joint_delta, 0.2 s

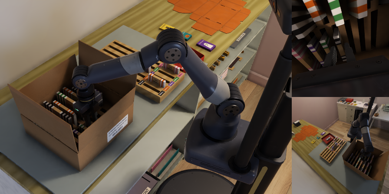R joints -25 49 60 3 76 39, 544 244 101, -12 1 -99, -25 -97 2, 25. Torso joints 582. Base. Camera 66 1012 1121, 23 -68 -70, -93 -37 6

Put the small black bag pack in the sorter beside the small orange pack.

R502514518504467489500 B500500500
